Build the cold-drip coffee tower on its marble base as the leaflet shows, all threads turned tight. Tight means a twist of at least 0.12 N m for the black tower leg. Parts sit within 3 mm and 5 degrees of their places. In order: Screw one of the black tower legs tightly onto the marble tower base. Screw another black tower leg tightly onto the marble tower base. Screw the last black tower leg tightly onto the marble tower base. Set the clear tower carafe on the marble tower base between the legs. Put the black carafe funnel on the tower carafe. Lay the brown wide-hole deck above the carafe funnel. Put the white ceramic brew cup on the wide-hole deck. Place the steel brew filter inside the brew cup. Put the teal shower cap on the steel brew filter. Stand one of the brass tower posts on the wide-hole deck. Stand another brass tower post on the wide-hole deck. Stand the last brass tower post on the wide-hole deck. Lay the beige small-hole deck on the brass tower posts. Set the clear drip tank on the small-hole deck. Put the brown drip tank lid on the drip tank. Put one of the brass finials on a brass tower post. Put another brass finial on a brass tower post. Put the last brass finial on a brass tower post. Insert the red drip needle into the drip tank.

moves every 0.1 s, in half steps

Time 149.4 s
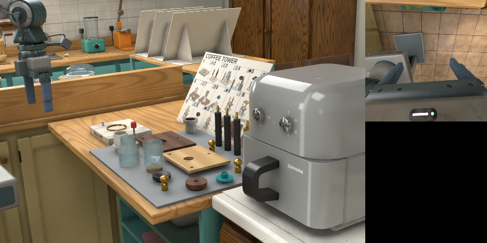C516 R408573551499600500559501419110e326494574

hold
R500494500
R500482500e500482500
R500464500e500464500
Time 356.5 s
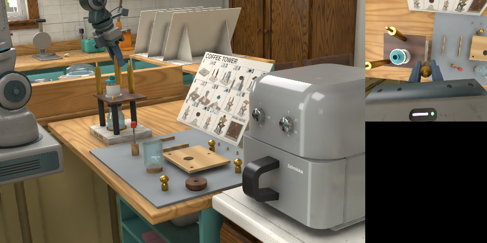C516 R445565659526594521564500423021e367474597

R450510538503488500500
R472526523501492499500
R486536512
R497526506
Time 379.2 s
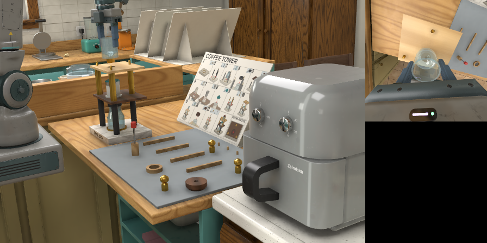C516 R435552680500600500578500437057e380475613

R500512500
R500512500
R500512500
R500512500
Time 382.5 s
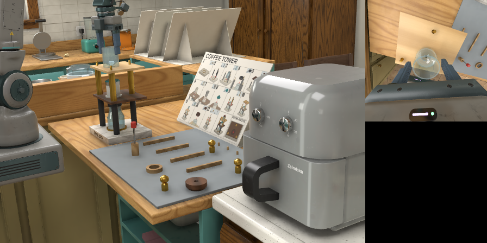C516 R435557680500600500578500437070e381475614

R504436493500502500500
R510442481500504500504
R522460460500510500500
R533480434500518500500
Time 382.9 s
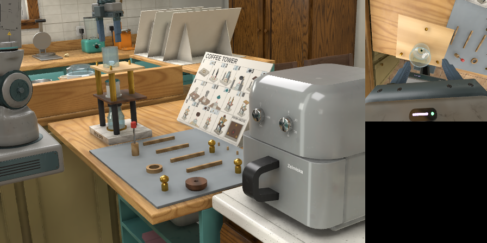C516 R438547674500600500575500433074e379475611

R549500409499524501500
R559516390499528501500
R564540382500530500500
R563558383500530500500
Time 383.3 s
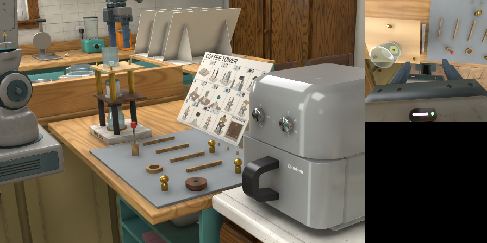C516 R450552653500600500560500420074e378474605

R562570384500530500500
R562574387500532500500
R562574387500532500500
R560574386500532500500
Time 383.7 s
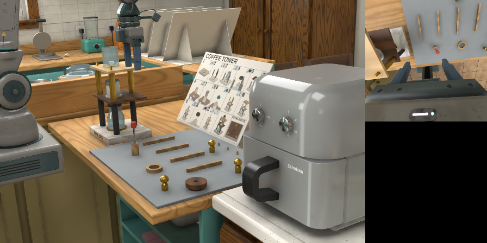C516 R462566630499600501541501409074e382475606

R560574386499530499500
R562574387499530499500
R560574389499532499500
R562574387500532500500
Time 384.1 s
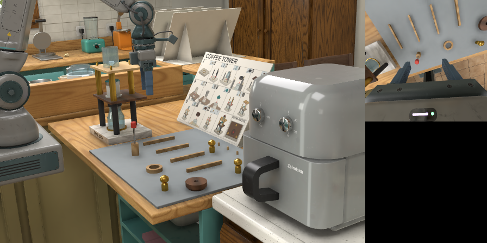C516 R474582607499600501520501402074e396478609

R562574387500532500500
R562574387499530499500
R562574387499530499500
R562574387499532499500
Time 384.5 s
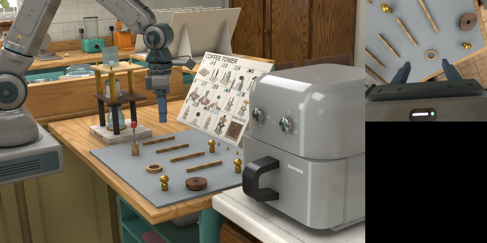C516 R486596584499600501499501400074e415486609

R562574387500532500500
R562574387499530499500e597570466
R562572387499530499500e593576459
R560570394499530499500e583580452
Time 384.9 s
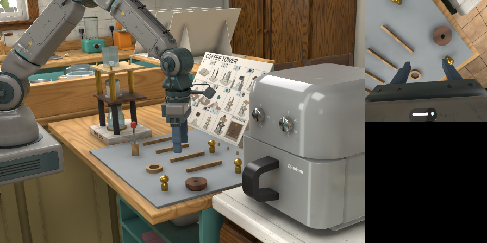C516 R498611561499600500477500403074e436500602

R552564409501528499500e568574449
R541556429501522499500
R526546456500512497500
R515540481499506499500
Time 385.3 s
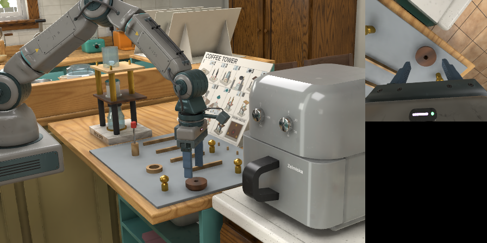C516 R505623548499600501464501407074e447513593

R507522496
hold
hold
hold
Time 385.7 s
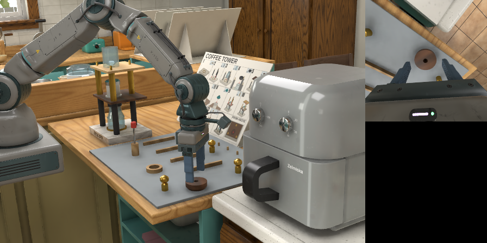C516 R505624548500600500464500407074e448515592

hold
hold
R501514501
R501526501
R501532501
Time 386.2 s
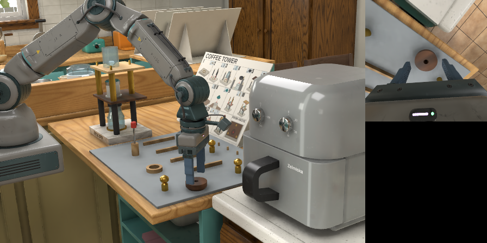C516 R506627548500600500464500407074e449516592

R501528501
R500516500
R500506500
hold
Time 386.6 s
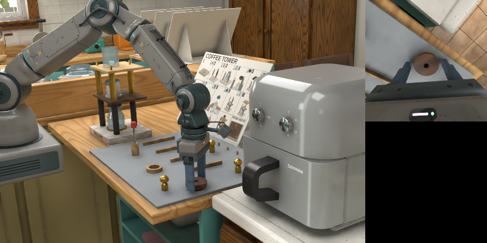C516 R506631548500600500464500407074e451518591

R500500500500500500460
R500500500500500500460
R500500500500500500460
R499500501500500500490
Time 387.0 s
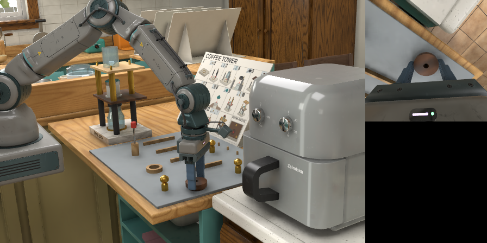C516 R506631548500600500464500407057e451518591

R500500500500500500490
R500500500500500500490
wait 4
R497478503
R494454509500498500500
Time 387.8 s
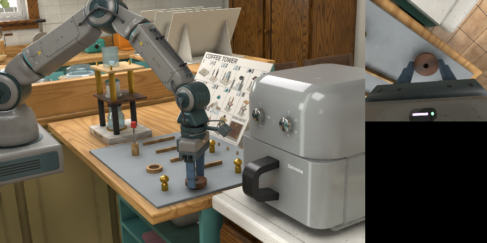C516 R506628548500600500464500407057e450518592

R484438529500492500500
R473440551500486500500
R460436578500478500500
R451432594500472500500
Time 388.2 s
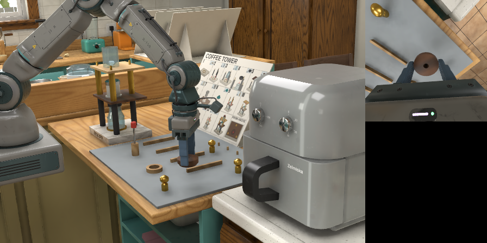C516 R500615560500600500475500403057e442506598

R442426606500470500500
R440426609501470501500
R440426609501470501500
R440426609500470503500
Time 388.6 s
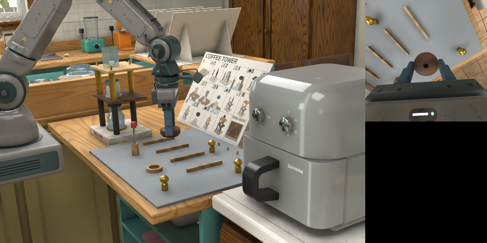C516 R488601581501600500496500400057e424491607

R441424610499470501500
R441424610500470500500
R441426610501470501500
R440426609501470501500
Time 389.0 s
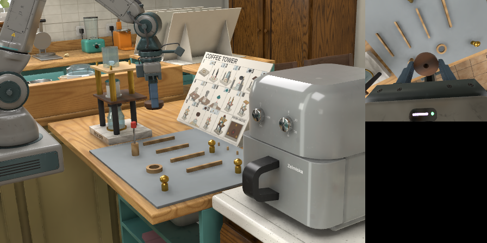C516 R476586603500600500517500401057e404480610

R441424610500470503500
R441424610499470501500
R442424608500468500500
R442426608501468501500
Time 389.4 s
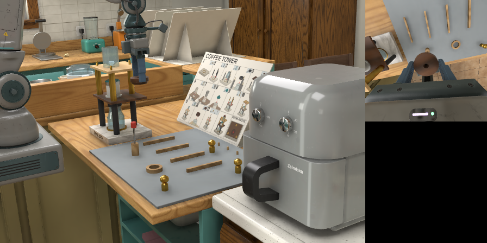C516 R464571625501600500538500407057e387475608

R441426610501470501500
R441426610501470501500
R441424610500470500500
R441426607500470500500
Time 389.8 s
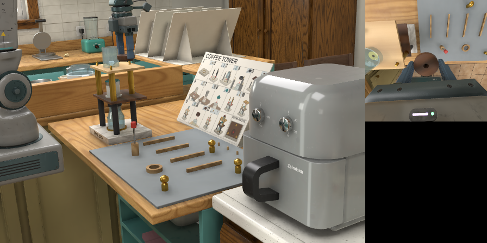C516 R452555647500600500556500417057e379474605

R445430606501472501500
R447436601501474501500
R448454597500474503500
R451472591500476500500
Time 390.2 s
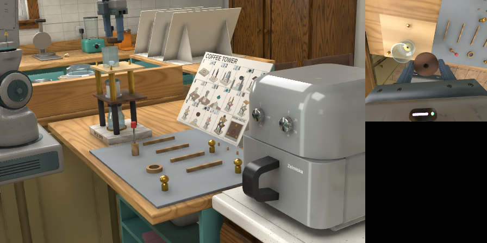C516 R442544667500600500571500429057e378474607

R458490581500478500500
R464502568500482500500
R477518544501490501500
R488528524501496501500
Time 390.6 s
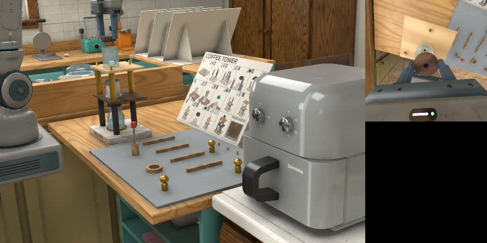C516 R435546679500600500577500437057e379475612

R494522509
hold
hold
hold
R501500499
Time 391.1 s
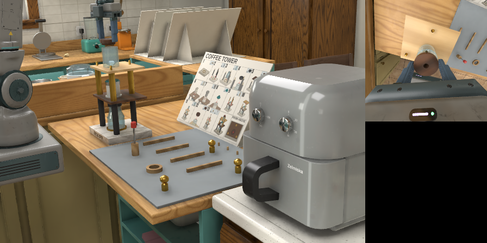C516 R435548680499600500578501437057e380475612

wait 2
R503504500
R503508500
R503512500
R501512501
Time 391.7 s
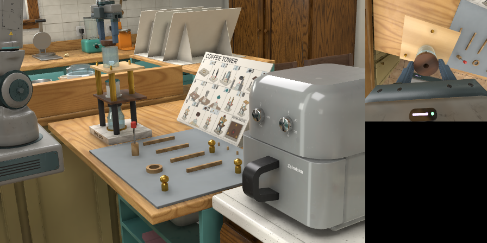C516 R435549680499600500578501437057e380475613

R500512500
R500512500
R500510500
R500508500
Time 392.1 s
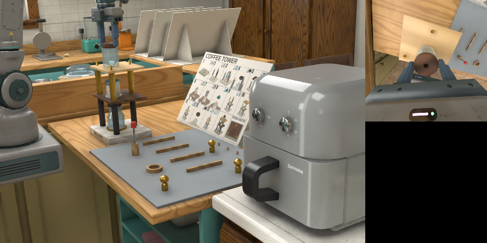C516 R435551680499600500577501437057e381475613

R500508500
R500506500
R500500500
hold
hold
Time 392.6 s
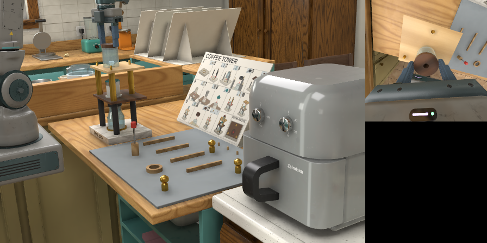C516 R435552680499600500577501437057e381475613

hold
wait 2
R500500500500500500513
hold
hold
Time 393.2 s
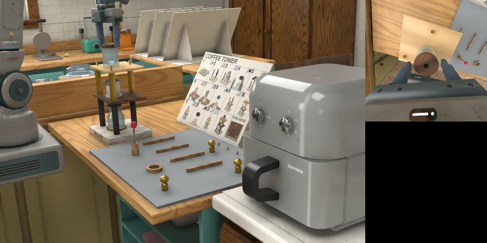C516 R435552680499600500577501437070e381475613

hold
R500496500
R503478497
R506458494
R518456484500504500500
